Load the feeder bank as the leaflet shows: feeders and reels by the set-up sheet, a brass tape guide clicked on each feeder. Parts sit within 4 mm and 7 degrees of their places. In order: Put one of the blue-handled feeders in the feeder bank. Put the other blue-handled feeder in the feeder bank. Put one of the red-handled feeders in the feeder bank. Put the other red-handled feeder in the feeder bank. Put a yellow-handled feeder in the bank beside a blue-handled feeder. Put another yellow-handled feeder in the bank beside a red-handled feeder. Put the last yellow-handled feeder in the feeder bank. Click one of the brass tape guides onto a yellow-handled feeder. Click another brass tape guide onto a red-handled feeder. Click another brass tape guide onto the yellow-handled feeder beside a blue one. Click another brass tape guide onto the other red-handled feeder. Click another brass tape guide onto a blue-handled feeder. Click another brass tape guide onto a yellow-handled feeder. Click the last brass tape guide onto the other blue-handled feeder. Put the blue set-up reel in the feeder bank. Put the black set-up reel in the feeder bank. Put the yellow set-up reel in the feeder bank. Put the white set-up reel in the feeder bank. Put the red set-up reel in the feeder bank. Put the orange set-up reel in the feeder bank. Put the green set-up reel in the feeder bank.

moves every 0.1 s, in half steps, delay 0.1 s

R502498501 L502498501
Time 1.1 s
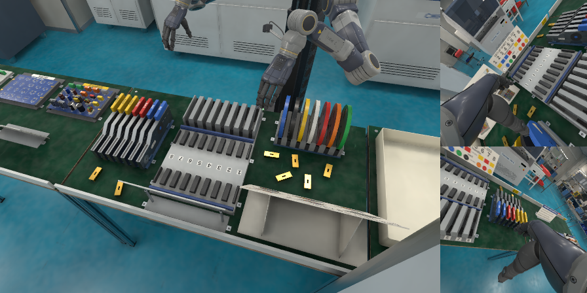C554 R447662511500600500434500425096t515488623i521606624m504606625r487607622l472604602e461656595 L533658417500600500566500575096t515512623i521394624m504394625r487393622l472396602e614652437

R502494501 L502494501
R501480502e499482498 L502480501e498480499
R501462502e499464498 L501462502e498464499
R502452501e499454498 L501452502e498456499
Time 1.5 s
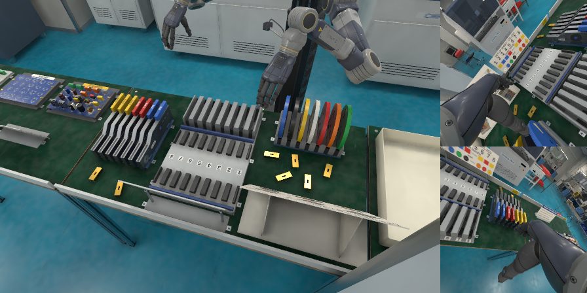C554 R447659511500600500434500425096t515488623i521606624m504606625r487607622l472604602e460654595 L533655417500600500566500575096t515512623i521394624m504394625r487393622l472396602e614651437

R502456501e499456498 L502456501e498458501
R502464501e502462501 L502464501e501462502
R502480501 L502480501e501478502
hold
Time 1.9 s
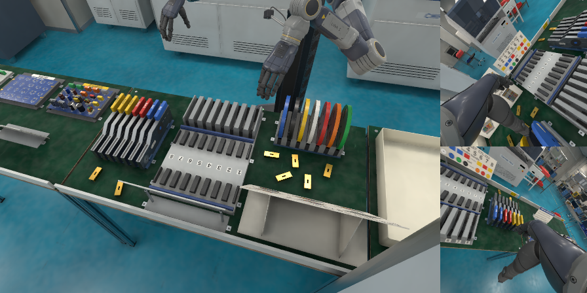C554 R447650511500600500434500425096t515488623i521606624m504606625r487607622l472604602e460644595 L533647417500600500566500575096t515512623i521394624m504394625r487393622l472396602e614641437

R501500502
hold
hold
hold
B502499501
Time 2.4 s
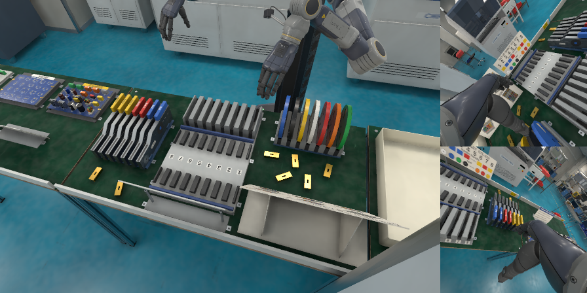C554 R447650511500600500434500425096t515488623i521606624m504606625r487607622l472604602e461644595 L533647417500600500566500575096t515512623i521394624m504394625r487393622l472396602e614641437

B507495504
B515490508
B522486512
L492502500 B528482516
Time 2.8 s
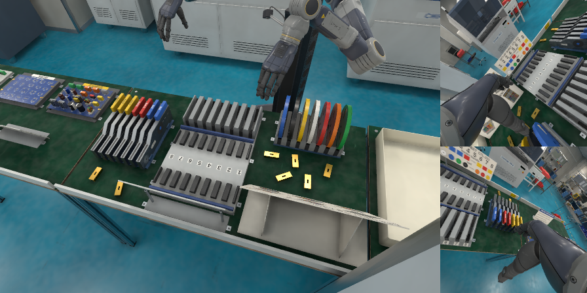C554 R444649508500600500435500424096t515488623i521606624m504606625r487607622l472604602e456644593 L531646415500600500565500576096t515512623i521394624m504394625r487393622l472396602e612641437

B534478519
B540474522
B544471525
B548469527
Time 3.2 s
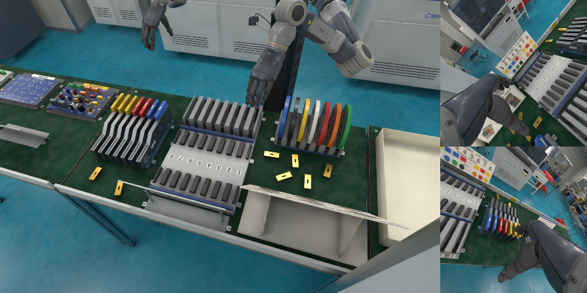C554 R428650494500600500440500420096t515488623i521606624m504606625r487607622l472604602e438644581 L521647407500600500560500580096t515512623i521394624m504394625r487393622l472396602e602641434

B553467529
B556465531
B557464532
B558463533
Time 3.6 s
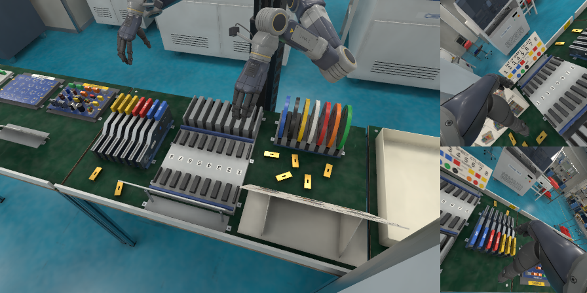C554 R408650473500600500447500415096t515488623i521606624m504606625r487607622l472604602e411644560 L508647394500600500553500585096t515512623i521394624m504394625r487393622l472396602e587641428

B559463533
B559463532
B557464531
B555465531
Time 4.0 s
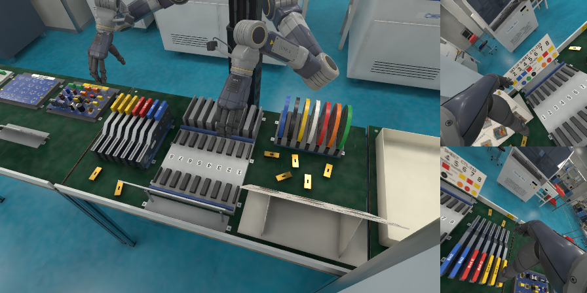C554 R388650447500600500456500410096t515488623i521606624m504606625r487607622l472604602e383644535 L496647379500600500544500590096t515512623i521394624m504394625r487393622l472396602e571641421

B552467529
B548469527
B543472524
B538475521
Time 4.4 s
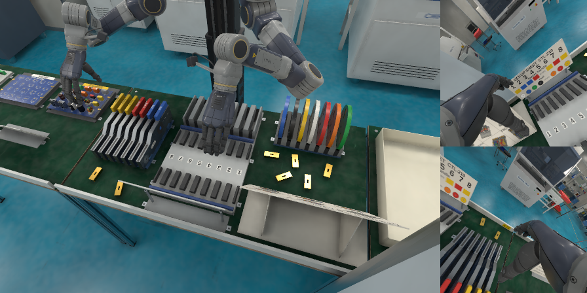C554 R373650423500600500464501407096t515488623i521606624m504606625r487607622l472604602e360644509 L486647365500600500536500593096t515512623i521394624m504394625r487393622l472396602e558641412

B533479518
B527483515
B520487512
B513491508
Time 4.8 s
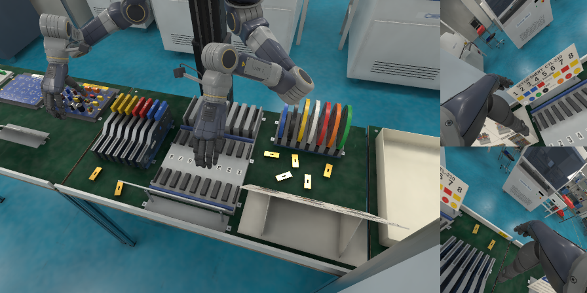C554 R365650408500600500469501405096t515488623i521606624m504606625r487607622l472604602e346644492 L481647355500600500531500595096t515512623i521394624m504394625r487393622l472396602e549641406

B506496504
hold
hold
hold
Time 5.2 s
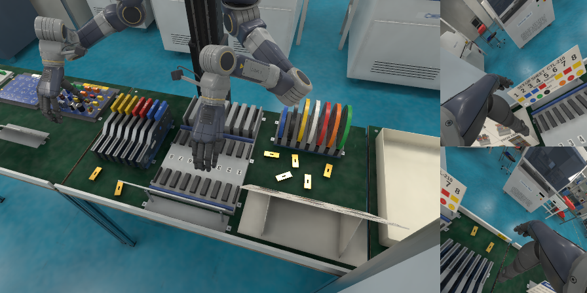C554 R364650406500600500470500405096t515488623i521606624m504606625r487607622l472604602e343644487 L481646354500600500530500595096t515512623i521394624m504394625r487393622l472396602e547641405

hold
hold
hold
hold
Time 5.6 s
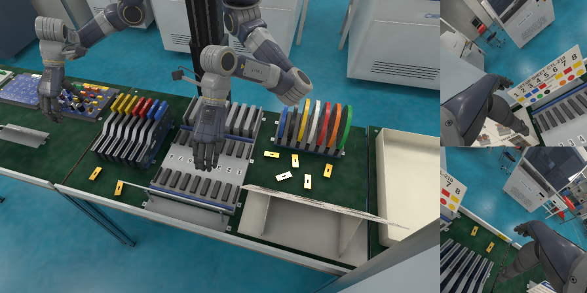C554 R364650405500600500470500405096t515488623i521606624m504606625r487607622l472604602e343644487 L481647354500600500530500595096t515512623i521394624m504394625r487393622l472396602e547641405

hold
hold
hold
Lm500503500
Li498500500m500520498r500513502l500503502
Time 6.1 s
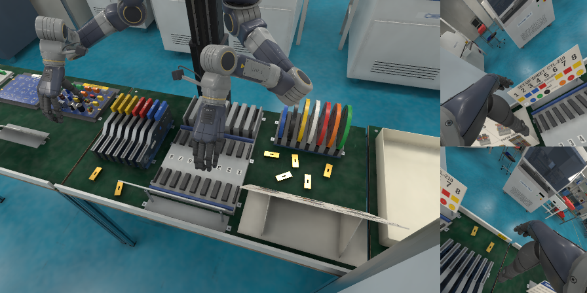C554 R364650405500600500470500405096t515488623i521606624m504606625r487607622l472604602e343644487 L481647354500600500530500595096t515512623i521394624m504394625r487393622l472396602e547641405

Li496500500m500547483r500546492l502524507
Li495500500m502555459r502561468l506556494
Lm502537455r503548450l507560465
Li498500500m502514469r502519456l504536454
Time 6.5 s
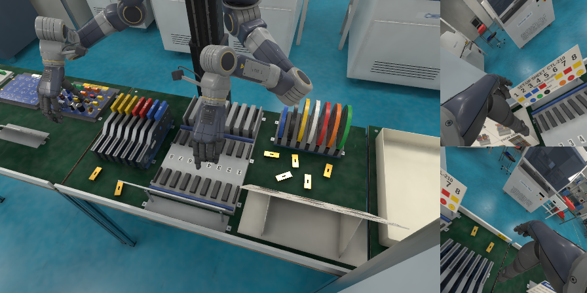C554 R364650405500600500470500405096t515488623i521606624m504606625r487607622l472604602e343644487 L481647354500600500530500595078t515512623i517394624m504443606r488441611l474426609e547641405

Lr501503477l501507468
Ll500499487
Lm500500499r500500498
Lm500500499r500500498l501500498
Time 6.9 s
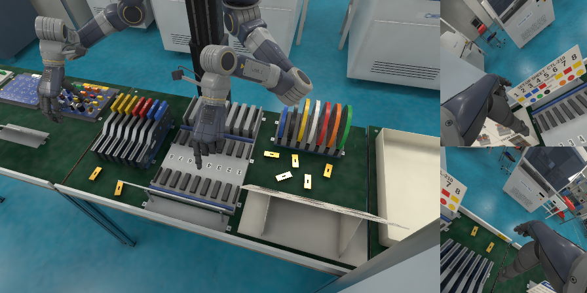C554 R364650405500600500470500405096t515488623i521606624m504606625r487607622l472604602e343644487 L481647354500600500530500595072t515512623i515395624m506457575r490460568l478461563e547641405

Ri501500500r500487501l500497502 Lr500500499l501500498
Ri502500500m501500500r500460494l502476507
Ri502500500m502500500r502440468l506444494 Ll500500499
Rm502500500r503451451l507440465
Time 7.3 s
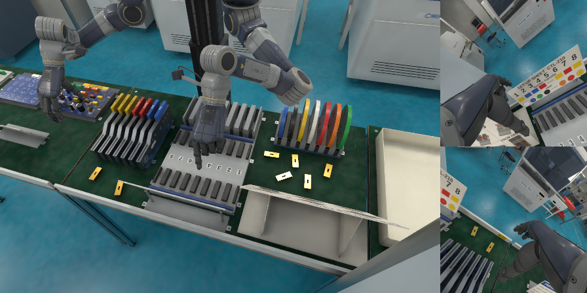C554 R364650405500600500470500405096t515488623i522605624m504606625r487588622l472596606e343644487 L481647354500600500530500595072t515512623i515394624m506457574r490460566l479461560e547641405

Rr503478455l504464454
Rl501493468
Rl500501487
Rt500501501i500497501m500498500r500500497l501501495 Lt500498500i500501500
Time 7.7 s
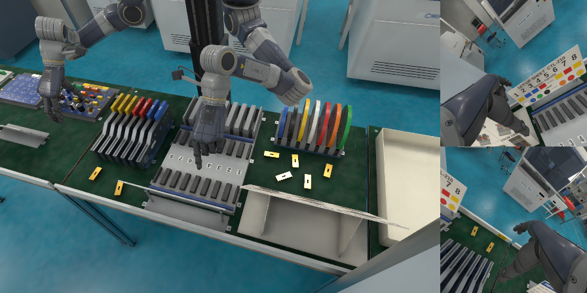C554 R364650405500600500470500405096t515488623i523606624m506606625r490540569l478538565e343644487 L481647354500600500530500595072t515512623i515394624m506457574r490460566l479461560e547641405

R511506507500494500500t500510501i500487501m500490500 L514500504500504500500t500490502i500509502
R523514514500484500500t500512501i500486501m500488500 L533504505498510499500t500487501i500512501
R535520519500476500500t500515501i501489500m500488500 L556508506497518497500t500486501i500515501
R542524521500472500500t500513500i501490500m500488500 L580510509497524497500t500489500i500512500
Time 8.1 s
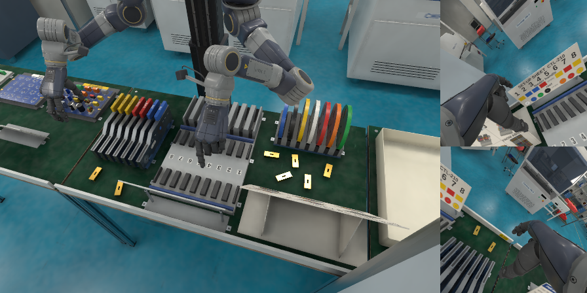C554 R366652406500600501475501403084t515497624i523593626m506597625r490540566l479539560e343645488 L484647354501600500534500594058t515503625i515403625m506457574r490460566l479461560e550642407

R545528524500470500500t500513500i500489500m500488500 L595512510496528495500t500489500i500512500
R545528524500468500500t500513500i500489500m500488500 L604514510494530495500t500488500i500512500e551526564
R545528524500468500500t500512500i500489500m500488500 L604514510494532495500t500489500i500512500e547520565
R545528524500468500500t500510500i500488500m500488500 L605514509496532495500t500490500i500511500e539518559
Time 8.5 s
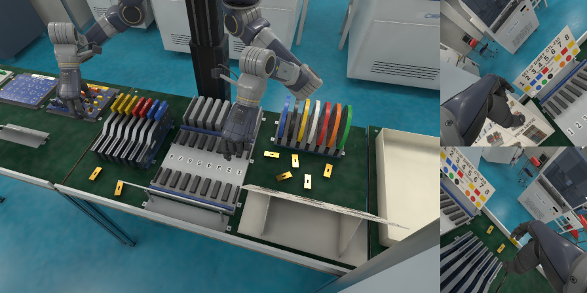C554 R376658411500600500497500400053t515513624i524580626m506582625r490540566l479539560e346652493 L503650355504600496552501586035t515489625i515420625m506457574r490460566l479461560e561648419

R542528523499468498500t500509500i500488500m500488500 L605516508496532493500t500491500i500505500e531514553
R542530523499470498500t500508500i500494500m500495500 L603516508496532493500t500500499i500503500e527510548
R543530524500470500500t500503500i500496500m500495500 L604518510494534494500t501490498i501514497m500500498r500500498l500499499
R543530524500468500500t500503500 L604522510494538494500t500500499i500501500m500499500r500499500l500499500
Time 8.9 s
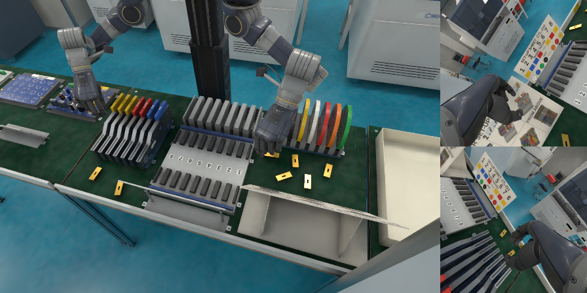C554 R385664415500600500521500402028t515525625i524567626m506569625r490540566l479539560e350658497 L526653357506599491571502571020t515478625i516429626m506457574r490460566l479461560e568651432

R543528524500468500500t500503499i500496499m500497499l500500499 L595534510494536494500t501490498i501508498m500500499r500500499l500500499
R542528523500470500500t500502500i500500499m500499500e512516513 L585550510496532493500t499502501i499494501m500500501r500500501l500500501
R542528523500468500500i500501500e512514511 L567570507498522494500
R543528524500468500500e514516510 L549584504
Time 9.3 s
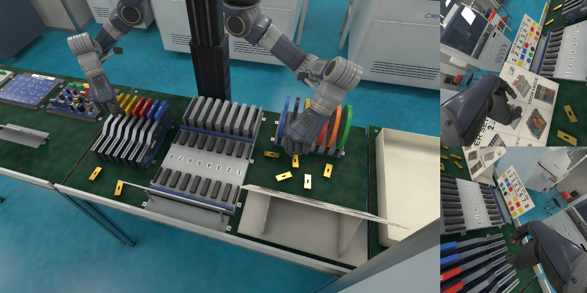C554 R395671420500600500543500410021t515528624i524564625m506565625r490540566l479539559e353663500 L547661358507599485587501550011t516472623i516436624m506457573r490460565l478461559e571653439

R543530524499470498500e515518508 L528580504
R542530523499470498500e512516507 L514564504
R541528523500468500500e511512503 L503540503
R539528524500466500500
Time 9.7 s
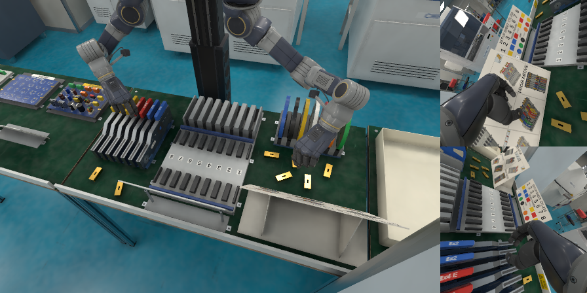C554 R405677425500600500563500423022t515528624i524566626m506566625r490540566l479539559e356666502 L554678359508599485589500546017t515476624i515431625m506457574r490460566l478461560e568660444

R536528520500462500500
R528526516500460500500
R526532515500466500500 L499498502
R526542515499474498500
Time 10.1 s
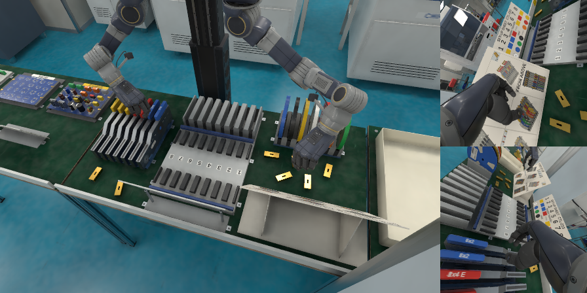C554 R412683429499600500582500443022t515528624i524566626m506566625r490540566l479539559e358668501 L555680359508599485589500546017t515476624i515431625m506457574r490460566l478461560e568661444

R521548514499476498500
R514552512500474500500
R508550506500478500500
R503546503500482500500
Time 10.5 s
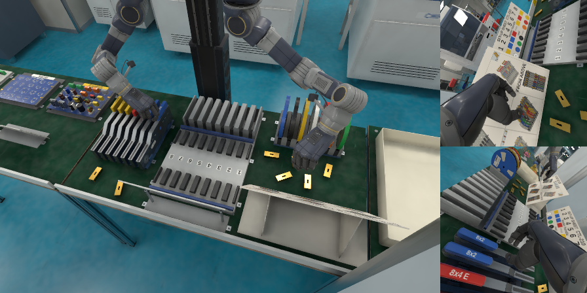C554 R417694431500600500592500461022t515528624i524566626m506566625r490540566l479539559e361671503 L555680359508599485589500546017t515476624i515431625m506457574r490460566l478461560e568661444

R499532504500490500500
R499512502500496500500
hold
hold
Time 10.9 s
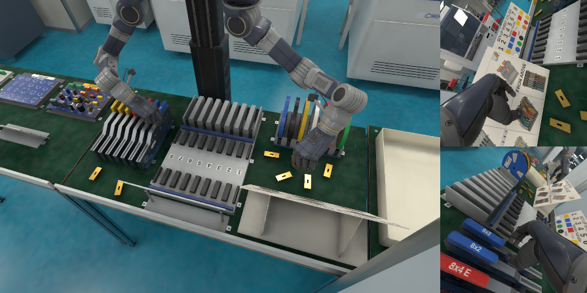C554 R418701431500600500595500469022t515528624i524566626m506566625r490540566l479539559e362672503 L555680358508599485589500546017t515476624i515431625m506457574r490460566l478461560e568661444

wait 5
R499500504 L499496504
R499498504
hold
L499498502
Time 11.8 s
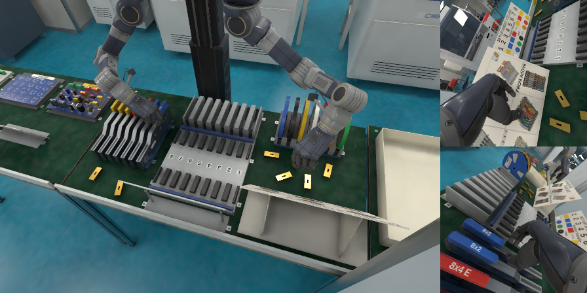C554 R418700432500600500595500469022t515528624i524566626m506566625r490540566l479539559e362672503 L555680359508599485589500546017t515476624i515431625m506457574r490460566l478461560e568661444

R499500502
hold
R499510502
R498522501
R498530501
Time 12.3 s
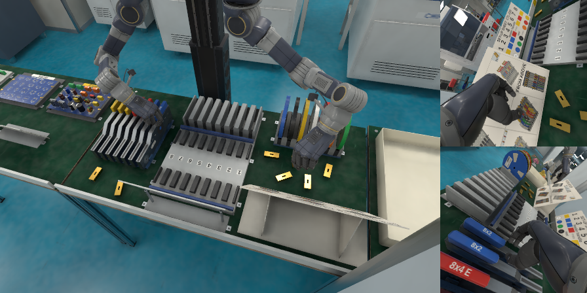C554 R418702432500600500595500469022t515528624i524566626m506566625r490540566l479539559e362672503 L555680359508599485589500546017t515476624i515431625m506457574r490460566l478461560e568661444

R499532502
R499522502
hold
hold
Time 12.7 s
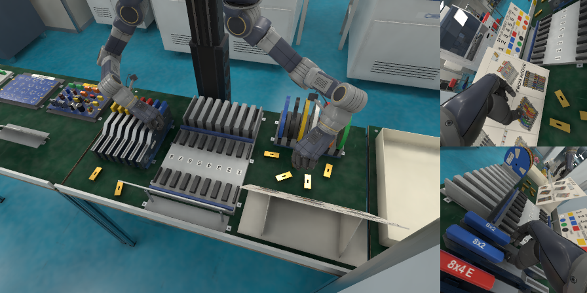C554 R418707431500600500595500469022t515529624i524566626m506566625r490540566l479539559e364673505 L555680359508599485589500546017t515476624i515431625m506457574r490460566l478461560e568661444

R499504502i500498500m500498500
R499506502i500494500m500495500
Rm500495500
Ri500494500m500495500
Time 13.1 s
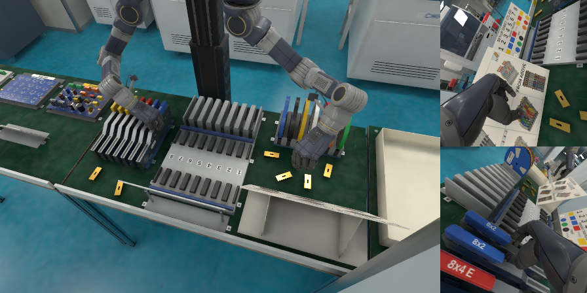C554 R418708431500600500595500469018t515529624i524562626m506562626r490540566l479539559e364673506 L555680359508599485589500546017t515476624i515431625m506457574r490460566l478461560e568661444

Rt500503499i500499499m500499499
Rt501512497i499495498m500496498r500500498l500500499
Rt502520494i498491497m500492496r500500497l500500497
Rt502523492i498489496m500490495l501500497
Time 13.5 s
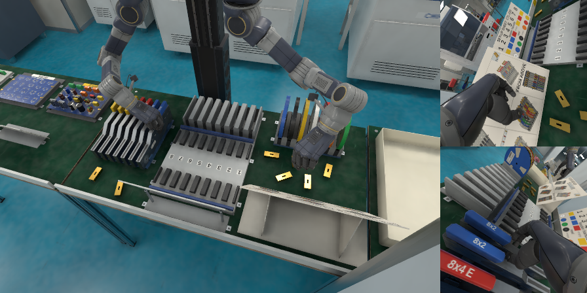C554 R417708431500600500595500469014t515531624i524560625m506560625r490540565l479539559e364673506 L555680359508599485589500546017t515476624i515431625m506457574r490460566l478461560e568661444

Ri498489496r500500497
R501496502t502523492i498487495m499489495r500500497l501501498
R501480502l500500498
R501460502r500500497l500500498
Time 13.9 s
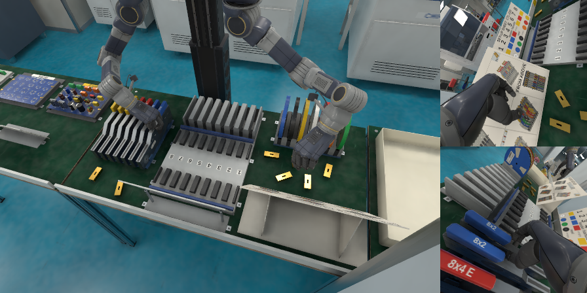C554 R417708431500600500595500469013t515532624i524559625m506560625r491540561l479540555e364673506 L555680359508599485589500546017t515476624i515431625m506457574r490460566l478461560e568661444

R502434501l500500498e478482475
R510414499r500501497l500501498e473478460
R530422489e479484439
R553446475e489488422
